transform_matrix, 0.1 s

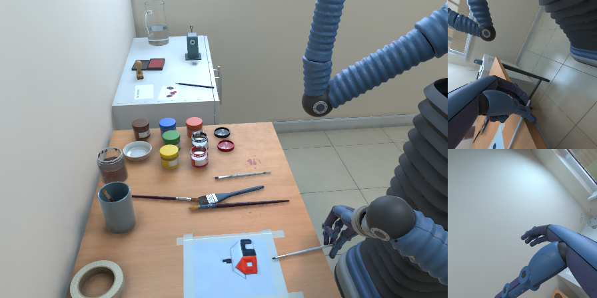R 662 -297 632, 84 54 4, 53 -84 11, 116, tips 15 -27 139, 23 111 142, 6 111 142, -11 111 137. L 555 234 3, 30 -1 -95, 10 100 2, 19, tips 15 -24 145, 23 -59 142, 7 -59 142, -9 -33 65. Camera 879 768 719, -8 -80 -59, -100 10 0
right matrix: -0.096 0.533 0.841 0.662 0.073 -0.839 0.540 -0.297 0.993 0.113 0.041 0.632; gripper: 0.116; thumb: 0.015 -0.027 0.139; index: 0.023 0.111 0.142; middle: 0.006 0.111 0.142; ring: -0.011 0.111 0.137
left matrix: -0.948 0.096 0.303 0.555 0.097 0.995 -0.012 0.234 -0.302 0.018 -0.953 0.003; gripper: 0.019; thumb: 0.015 -0.024 0.145; index: 0.023 -0.059 0.142; middle: 0.007 -0.059 0.142; ring: -0.009 -0.033 0.065

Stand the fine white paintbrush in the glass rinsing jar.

right matrix: -0.096 0.533 0.841 0.662 0.073 -0.839 0.539 -0.297 0.993 0.113 0.041 0.632
left matrix: -0.963 0.071 0.260 0.555 0.073 0.997 -0.002 0.234 -0.260 0.017 -0.966 0.003; gripper: 0.021; index: 0.023 -0.059 0.143; middle: 0.007 -0.058 0.142; ring: -0.008 -0.032 0.069
